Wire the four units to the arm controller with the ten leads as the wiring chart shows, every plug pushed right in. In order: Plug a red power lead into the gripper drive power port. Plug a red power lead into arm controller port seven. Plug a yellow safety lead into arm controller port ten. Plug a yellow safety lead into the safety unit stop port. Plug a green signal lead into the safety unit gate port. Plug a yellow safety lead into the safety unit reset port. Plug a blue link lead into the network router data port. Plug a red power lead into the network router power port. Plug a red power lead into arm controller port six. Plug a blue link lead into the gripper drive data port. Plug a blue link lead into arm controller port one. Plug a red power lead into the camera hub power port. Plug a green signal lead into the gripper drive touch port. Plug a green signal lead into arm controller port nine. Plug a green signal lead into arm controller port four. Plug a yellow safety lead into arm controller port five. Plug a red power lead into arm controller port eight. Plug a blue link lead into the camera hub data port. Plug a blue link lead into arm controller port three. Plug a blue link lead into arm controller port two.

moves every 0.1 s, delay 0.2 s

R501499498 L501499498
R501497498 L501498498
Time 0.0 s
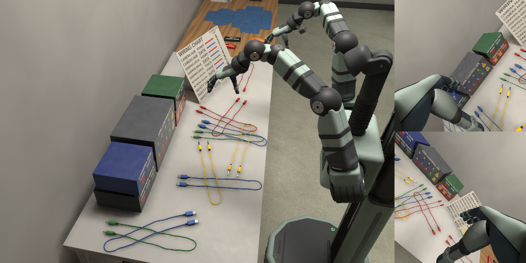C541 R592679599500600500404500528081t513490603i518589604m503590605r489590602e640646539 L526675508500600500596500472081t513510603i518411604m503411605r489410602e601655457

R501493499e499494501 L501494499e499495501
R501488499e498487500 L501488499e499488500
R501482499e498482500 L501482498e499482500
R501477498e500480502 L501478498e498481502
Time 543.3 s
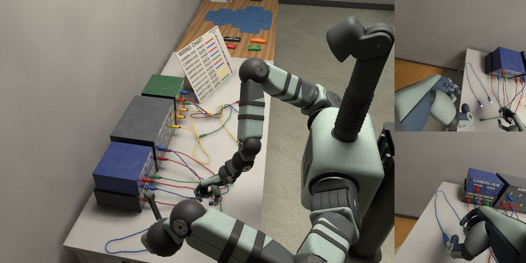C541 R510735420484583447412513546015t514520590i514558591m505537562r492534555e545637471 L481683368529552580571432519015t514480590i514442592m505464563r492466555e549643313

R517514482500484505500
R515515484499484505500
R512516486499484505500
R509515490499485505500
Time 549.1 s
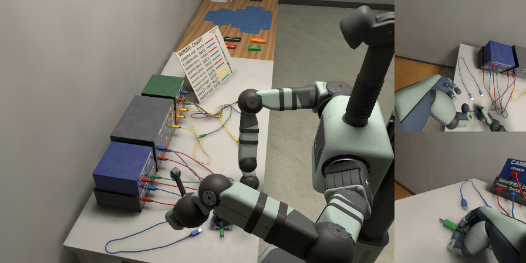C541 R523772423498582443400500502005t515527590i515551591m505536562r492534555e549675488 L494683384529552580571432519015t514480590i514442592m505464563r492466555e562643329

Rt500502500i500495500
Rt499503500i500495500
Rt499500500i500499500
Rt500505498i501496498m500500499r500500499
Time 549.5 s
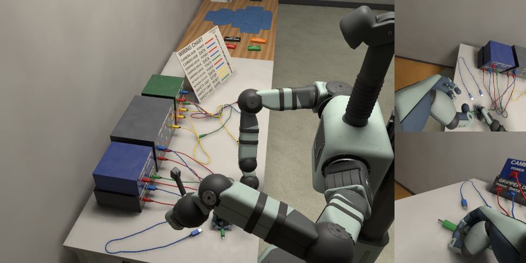C541 R523772423498582443400500502001t515528591i515546592m505536562r492534555e549675488 L494683384529552580571432519015t514480590i514442592m505464563r492466555e562643329

Rt501509496i502492495m500500497r500500497
R501499501t501510495i502490494
R502497500t501510495m500500497
R502495500m500500497r500500498
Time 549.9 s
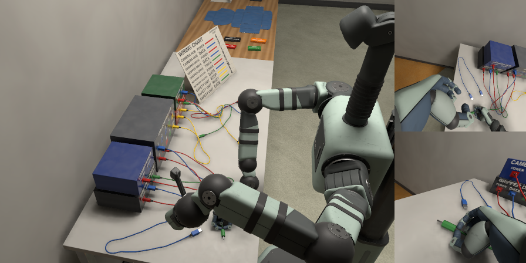C541 R523772423498582443400500502000t515530590i518545592m505537560r492534554e549675488 L494683384529552580571432519015t514480590i514442592m505464563r492466555e562643329

R501492501t501507497i501494497r500500498
R501488501t501504498i501496498m500500497r500500498
R501484501i500496498r500500498
R501482501t501505498m500500498r500500498
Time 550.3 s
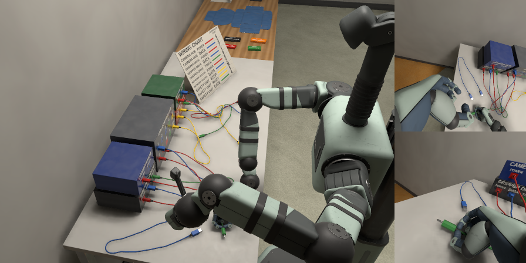C541 R523769423498582443400500502000t514530590i517544592m505537557r492534551e549672489 L494683384529552580571432519015t514480590i514442592m505464563r492466555e562643329

R501485501m500501498r500501498
R501489500
R501494500
Ri501495497m500500499r500501499
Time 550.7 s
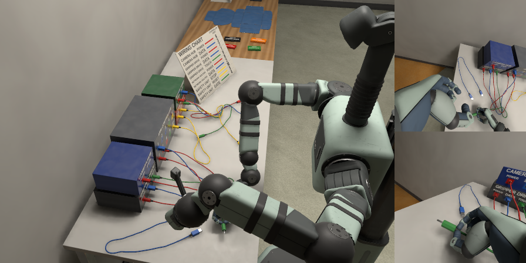C541 R523763423498582443400500503000t514530591i516544592m505537554r492535549e549667490 L494683384529552580571432519015t514480590i514442592m505464563r492466555e562643329

hold
R501499501t501506497r500501499
Ri501494497
hold
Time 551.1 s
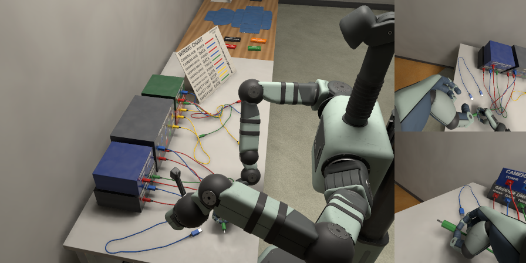C541 R523762423498582443400500502000t514530591i516544592m505537553r492536548e549667490 L494683384529552580571432519015t514480590i514442592m505464563r492466555e562643329

R501496501t501507497
R501491501
R500480503500502499500
R499467507500505498500
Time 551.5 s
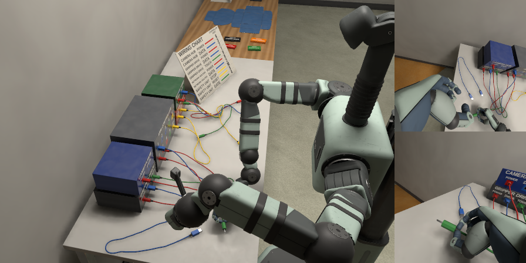C541 R523761423498582443400500502000t514530591i517544592m505537553r492536547e549666491 L494683384529552580571432519015t514480590i514442592m505464563r492466555e562643329

R498458511500508497500
R498453513500510497500
R498451515500511497500t501508496i501493496
R497451516499511496500t501509496i501492495
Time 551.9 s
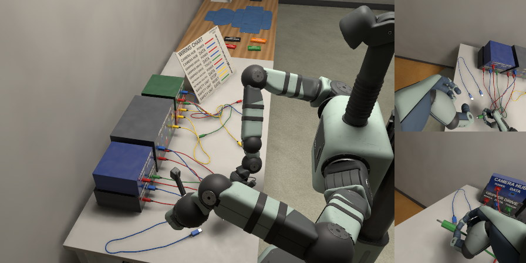C541 R522743427495582443401504514000t514530591i517544592m505537553r492536547e553651496 L494683384529552580571432519015t514480590i514442592m505464563r492466555e562643329

R495452520499512496500t501510495i500491494
R494455524499513496500t502511495i500490494
R494458527499513496500
R493459529499513495500
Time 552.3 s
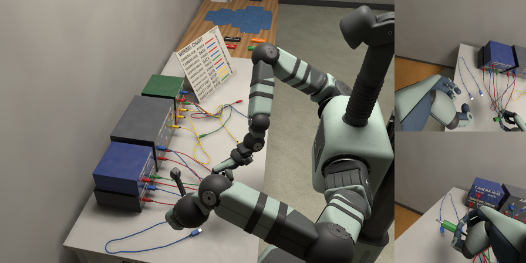C541 R520725434490582443405509530000t513531591i517544591m505537553r492536547e559637499 L494683384529552580571432518015t514480590i514442592m505464563r492466555e562643329

R492462532499513495500t503511494
R491466536498514496500
R490470539498515496500
R489474541498515496500
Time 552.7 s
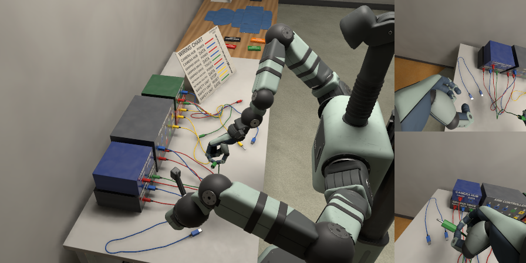C541 R516708448484581444414516548000t513531591i516543592m505537553r492536547e570625508 L494683384529552580571432519015t514480590i514442592m505464563r492466555e562643329

R489478543497515496500
R488482546496516497500
R487488548496516497500
R487494549497516497500
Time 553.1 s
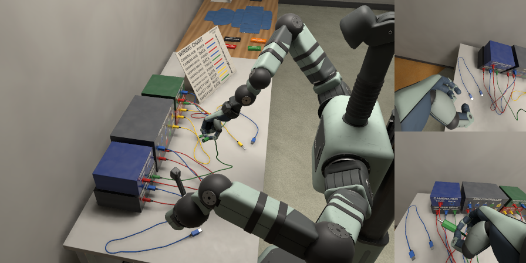C541 R510697466476580445429524566000t513531591i516543592m505537553r492536547e579620517 L494683384529552580571432519015t514480590i514442592m505464563r492466555e562643329

R487499548496516497500
R487505548496516497500
R488511548496516498500
R489516547495516498500
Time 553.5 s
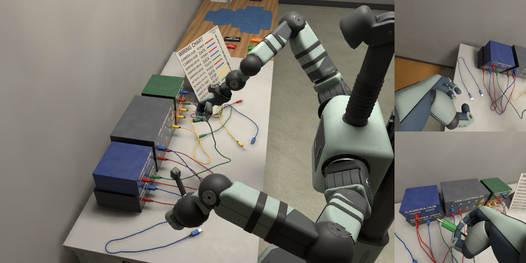C541 R503695487466578447449532580000t513531591i516543592m505537553r492536547e584622526 L494683384529552580571432519015t514480590i514442592m505464563r492466555e562643329

R489521544495516499500
R489526542496516499500
R490530539496516499500e489524512
R491533535495515500500e488526511
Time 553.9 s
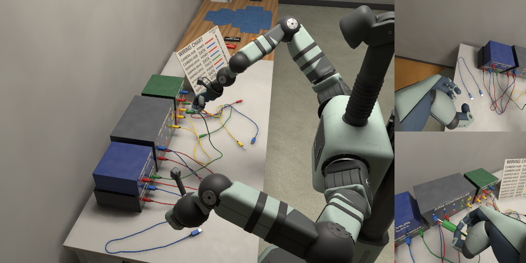C541 R497703508456575451470539587000t513531591i516543592m505537553r492536547e582628532 L494683384529552580571432519015t514480590i514442592m505464563r492466555e562643329

R492537532495514501500
R493540530496514501500
R495543526496514501500
R495544522496513501500
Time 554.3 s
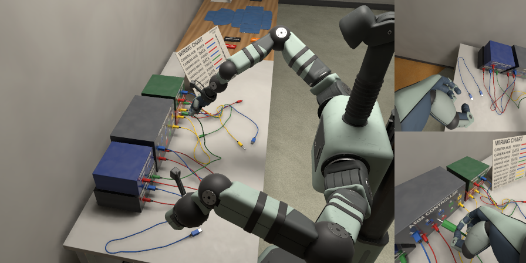C541 R492721525445572458493546588000t513531591i516543592m505537553r492536547e576642537 L494683384529552580571432519015t514480590i514442592m505464563r492466555e562643329

R496546519496512501500
R497547515496512502500
R497545513497511502500
R496541511497509501500
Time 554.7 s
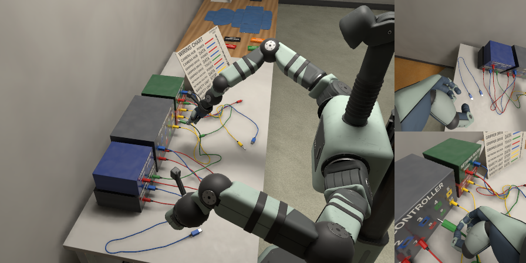C541 R489739533437569464508551586000t513531591i516543592m505537553r492536547e572651538 L494683384529552580571432519015t514480590i514442592m505464563r492466555e562643329

R495534508498506501500
R494525505499503501500
R494517503
R496510501
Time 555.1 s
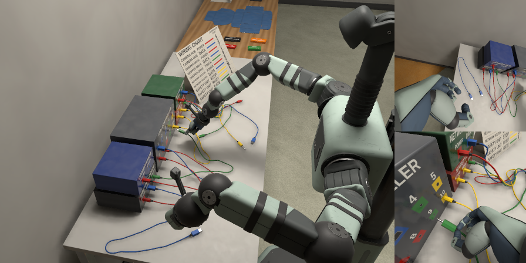C541 R486758537432567470517554582000t513531591i516543592m505537553r492536547e565667535 L494683384529552580571432519015t514480590i514442592m505464563r492466555e562643329

R498504501
hold
hold
R502500500
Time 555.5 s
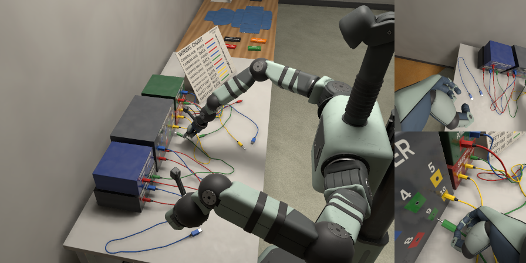C541 R484761538432567470517554582000t513531591i516543592m505537553r492536547e564670534 L494683384529552580571432519015t514480590i514442592m505464563r492466555e562643329

hold
R501500501500500499500
R500502502499500497500
R499504503499499494500
R497505504498499492500
R497505504498499492500
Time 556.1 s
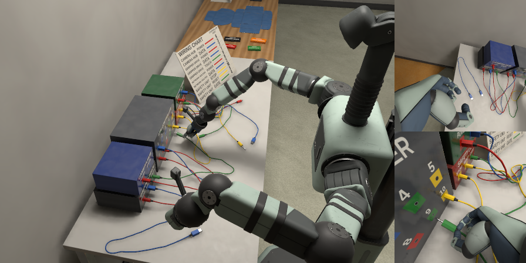C541 R484761538434568469518554582000t513531591i516543592m505537553r492536547e563670533 L494683384529552580571432519015t514480590i514442592m505464563r492466555e562643329

R499505503499499493500
R500502502499499496500
hold
hold
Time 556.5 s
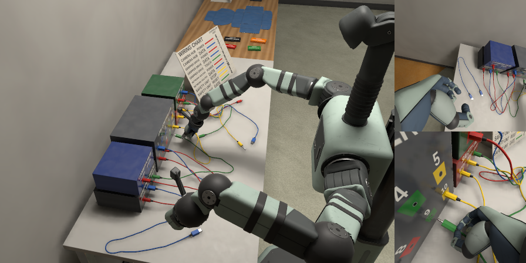C541 R483764540443575467523554581000t513531591i516543592m505537553r492536547e560674528 L493683384529552580571432519015t514480590i514442592m505464563r492466555e562643329

hold
hold
R498499501
R496499502
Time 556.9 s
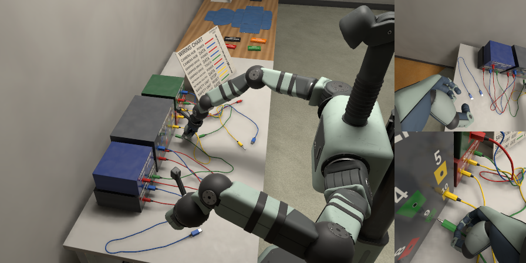C541 R483764540444575466523554581000t513531591i516543592m505537553r492536547e559674527 L494683384529552580571432519015t514480590i514442592m505464563r492466555e562643329

R495499502
R495498502
R496498501
R498499501
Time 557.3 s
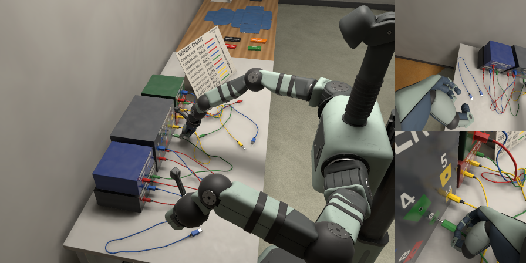C541 R480764540444575466523554581000t513531591i516543592m505537553r492536547e558676525 L494683384529552580571432519015t514480590i514442592m505464563r492466555e562643329

hold
hold
hold
R500496501501501501500
R500494502501502502500
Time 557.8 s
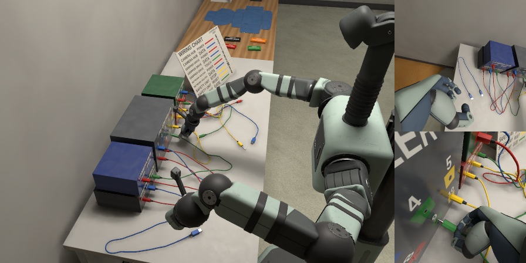C541 R479764541444575466523554581000t513531591i516543592m505537553r492536547e558677524 L494683384529552580571432519015t514480590i514442592m505464563r492466555e562643329

R500492502501502503500
R500492501501501503500
R500495501500501502500
R499497501
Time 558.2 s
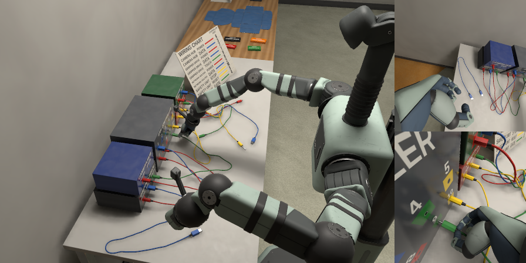C541 R479762541441574468524553581000t513531591i516544592m505537553r492536547e558675525 L494683384529552580571432519015t514480590i514442592m505464563r492466555e562643329

hold
hold
R498498500t503513493i503488492
R496498500t504520487i504482486
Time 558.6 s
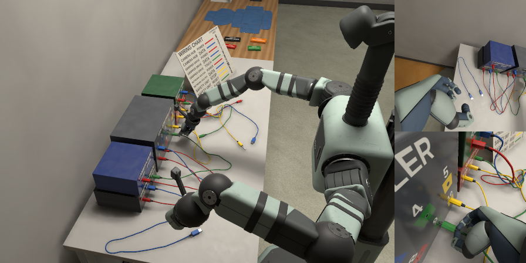C541 R479761541440574469524554581000t513531591i516544592m505537553r492536547e558674525 L494683384529552580571432519015t514480590i514442592m505464563r492466555e562643329

R494498501t505522484i505480483
R493498501
R492497500
R490496500
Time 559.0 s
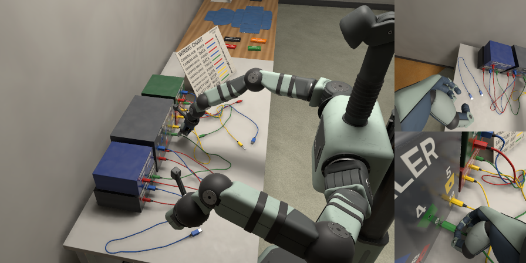C541 R478762542441574469524554581000t513531591i516544592m505537553r492536547e557676523 L494683384529552580571432519015t514480590i514442592m505464563r492466555e562643329

R489496501
R490496501
hold
hold
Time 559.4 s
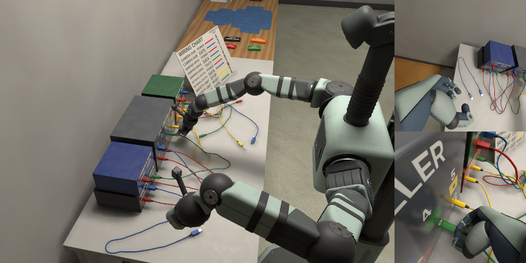C541 R476761542441574469525554581000t513531591i516544592m505537553r492536547e556678521 L494682384529552580571432519015t514480590i514442592m505464563r492466555e562643329

R491496501
hold
hold
R497498501
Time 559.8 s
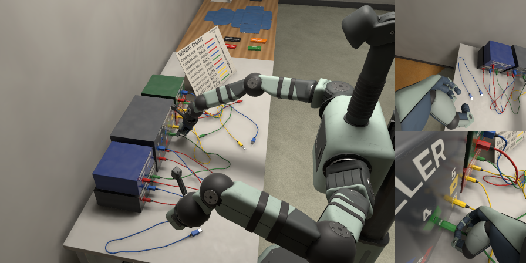C541 R476761542441574469525554581000t513531591i516544592m505537553r492536547e556679520 L494682384529552580571432519015t514480590i514442592m505464563r492466555e562643329

R501499500t505521485i505480484
R502499500t504515491i503487490m500500502r500499501
Rt502501497i500502497m500500504r500498505
Rt501491501i498513500m500500506r500498506
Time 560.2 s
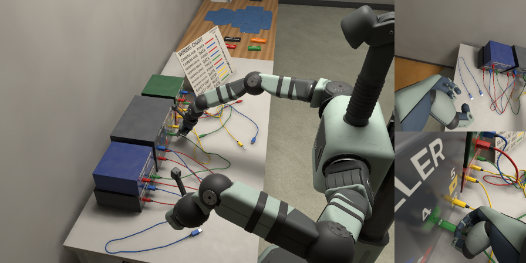C541 R476762542440574469524554581000t513531591i516544592m505537553r492536547e557677522 L493683384529552580571432519015t514480590i514442592m505464563r492466555e562643329

Rt501489500i498514500r500498506
Rt501488501i498512501r500500504
Rt500495500i499504500m500499504
Rt500499500
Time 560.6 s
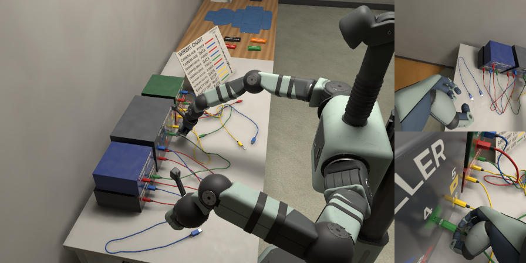C541 R476761541440574469524554581008t514525590i515554591m506537559r492533553e557676523 L494683384529552580571432519015t514480590i514442592m505464563r492466555e562643329

R503499500
R506496501
R509492501
R514485501
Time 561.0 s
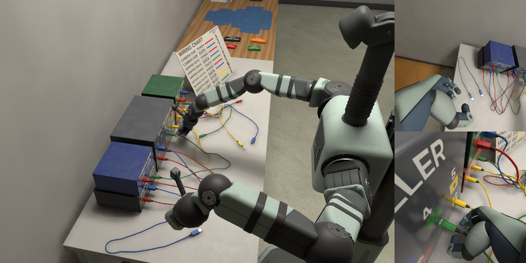C541 R476761541440574469524554581014t514520590i514558591m505536562r492534555e557676523 L494683384529552580571432519015t514480590i514442592m505464563r492466555e562643329

R519479502
R521475502502498500500
R520474502503495500500
R517474501506492499500
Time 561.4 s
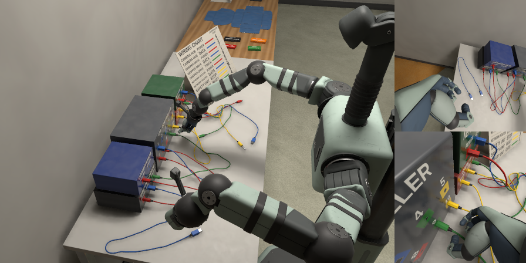C541 R482755542440573469524554581014t514520590i514558591m505536562r492534555e561668530 L494683384529552580571432519015t514480590i514442592m505464563r492466555e562643329

R516475501509489498500
R517478501510487499500
R520482501511487500500e515483510
R522487501511487500500e516487511
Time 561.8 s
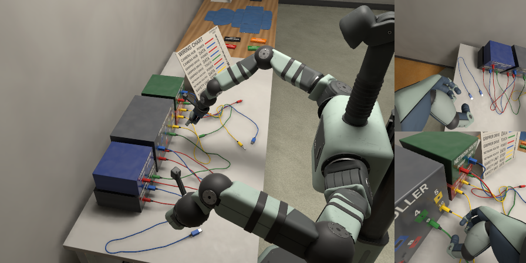C541 R490744542444577469514546588014t514520590i514558591m505536562r492534555e568656535 L494683384529552580571432519015t514480590i514442592m505464563r492466555e562643329

R523492501510487501500
R524497502510486502500
R524501502511486503500
R523506501510487504500
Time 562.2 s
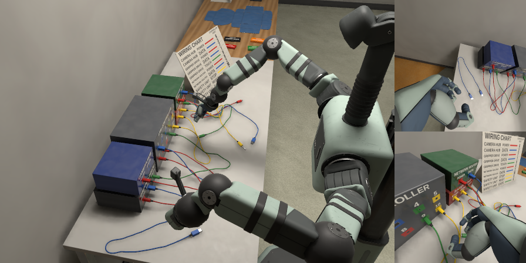C541 R499739543450582471495531595014t514520590i514558591m505536562r492534555e576649541 L494683384529552580571432519015t514480590i514442592m505464563r492466555e562643329

R522511501509487505500
R520515501509486505500
R517519501509487506500
R513522500507490505500
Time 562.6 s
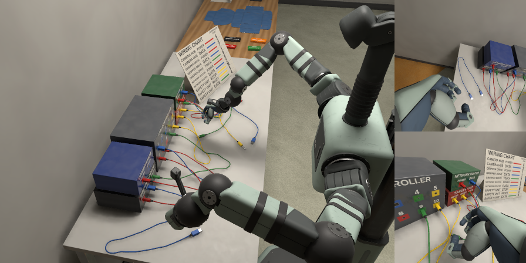C541 R509742543451583474474514595014t514520590i514558591m505536562r492534555e584648547 L494683384529552580571432519015t514480590i514442592m505464563r492466555e562643329

R509522500505492504500
R505517501503495503500
R502510501
R501504499
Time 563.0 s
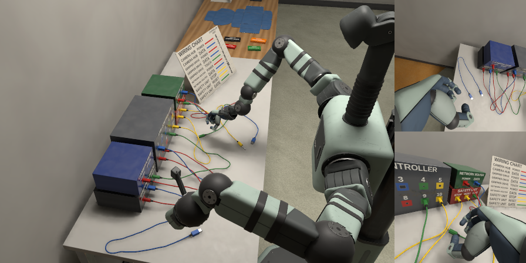C541 R514751543449582475457502590014t514520590i514558591m505536562r492534555e587655551 L494683384529552580571432519015t514480590i514442592m505464563r492466555e562643329

R501501499
hold
hold
R499503505501500499500t500501500i500499500
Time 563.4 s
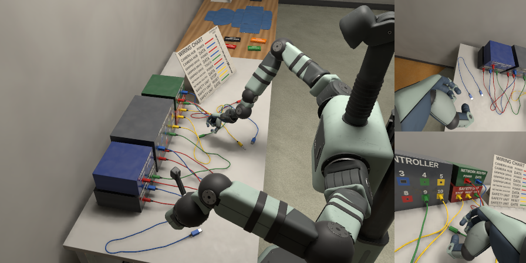C541 R515754543449582475456500590014t514520590i514558591m505536562r492534555e586657551 L494683384529552580571432519015t514480590i514442592m505464563r492466555e562643329

R496507510502500498500t500503499i500497499
R492511515502500496500t500501500i500499500
R491515519502501495500t500503499i500497499m500500499
R493518515501501496500t500500501i500500501m500501500
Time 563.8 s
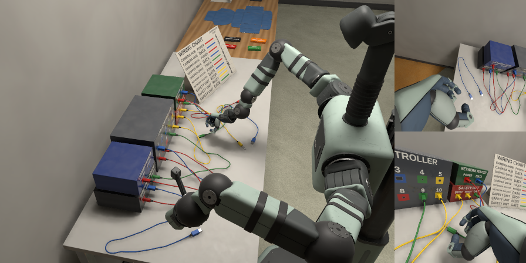C541 R513756546451584476456500590012t514522590i514557591m505536562r492534555e584658551 L494683384529552580571432519015t514480590i514442592m505464563r492466555e562643329

R497519509501500498500
R499520504
R501520502t500499500
R501517500
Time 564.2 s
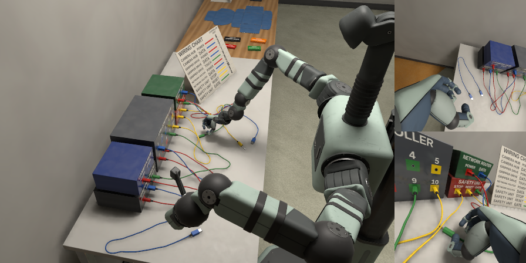C541 R510766552455587478456500590012t514522591i514556592m506537562r492534555e578665548 L494683384529552580571432519015t514480590i514442592m505464563r492466555e562643329

R501512499
R501508500
R501504500
R501501500
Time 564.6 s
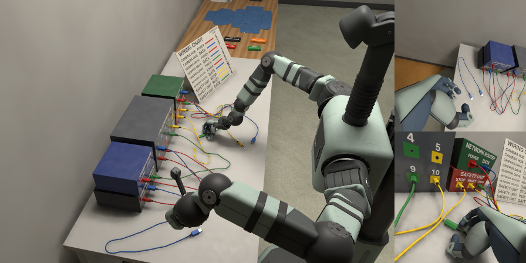C541 R510772552455586478456500590012t514522590i514556592m506537562r492534555e577669547 L494683384529552580571432519015t514480590i514442592m505464563r492466555e562643329

Ri500501500
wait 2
R501499500
R501498500t500501500i500499500
Rt500505500i500495500
